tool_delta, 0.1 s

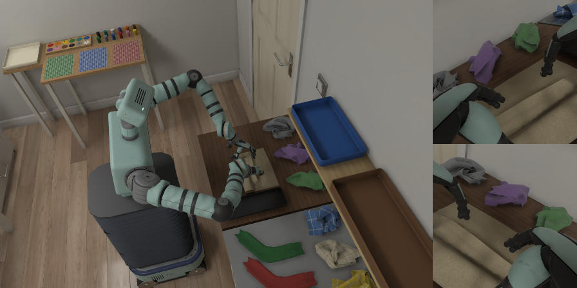R 39 1454 1013, -20 93 30, 97 13 22, 81, tips 13 -10 104, 18 87 105, 3 88 105. L 16 1454 1115, -4 93 -36, -97 -12 -22, 81, tips 12 10 103, 17 -88 104, 3 -88 105. Base. Camera 2262, -7 76 64, 100 9 0

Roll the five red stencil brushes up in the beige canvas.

R500502502508500503500t500500500i500501500m500500500 L501498503491500497500t500500500i500501500m500500500 B500500500
